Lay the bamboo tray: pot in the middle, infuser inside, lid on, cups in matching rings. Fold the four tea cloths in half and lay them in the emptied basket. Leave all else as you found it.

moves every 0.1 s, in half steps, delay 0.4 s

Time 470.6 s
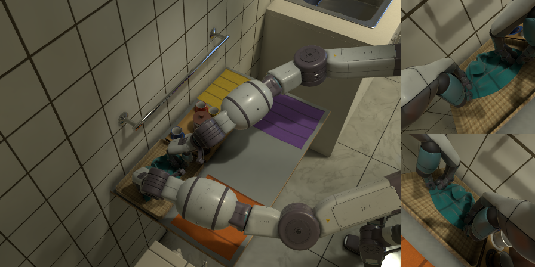C551 R471817462501600500406501534003t522549650i530571652m506575653e591737515 L441815432500600501568501427002t523451651i530429653m506428653e562762371

Lt501496499m500501500
Rt500503499i500497500m500499500 Li500505499
Lm500501500
L500508500
Ri500496499m500499500 Lt501495499m500502500
Rt501504499
Rm500499500 L502508500
R500506500 L502506500t501494498i499506498
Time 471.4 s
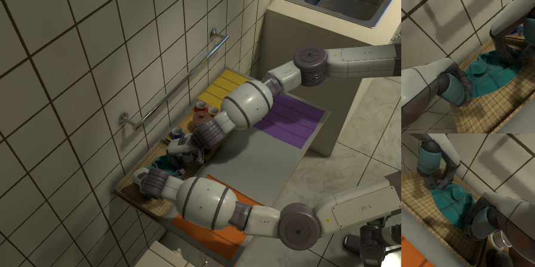C551 R471816462501600500406501534000t522550650i529570653m506573653e591737515 L441815432500600500568500427000t522450651i530430653m506429653e562762371

R500502500m500499500 L502502500
R500498500 L502498498m500502499
R500492500i500496499 L502492498
R500486500t500505499 L502486500
R500484500 L502482500
R500484500i500495499m500499500 L502484498
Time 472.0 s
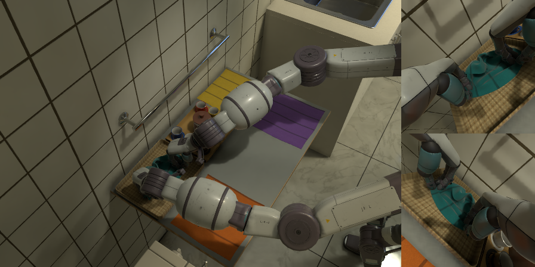C551 R471816462501600500406501534000t522551651i529570653m506572653e591737515 L441815432500600500568500427000t522449651i530430654m506430653e562762371

R498484500 L502486498
R498484500t501505498 L502486498
R498486500t501506498i500494498m500499500 L500484500
R500486500 L500484500
